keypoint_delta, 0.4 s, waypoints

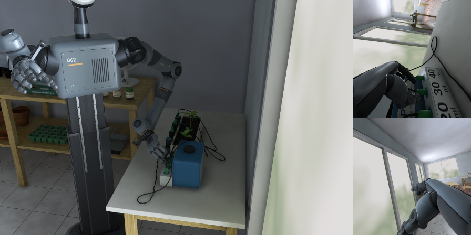R -406 361 992, 76 47 -45, -24 -44 -87, 96, tips 17 -13 122, 29 106 123, 6 107 125, -18 107 121. L -47 898 1415, 73 66 -20, 1 28 96, 15, tips 17 -25 124, 25 -68 125, 6 -44 75, -13 -40 67. Base. Camera 997, 0 43 90, 100 -1 0

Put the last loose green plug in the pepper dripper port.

R500500500 L489476504484515498485518506t500499500i500500500m500500500r500500500 B500500500
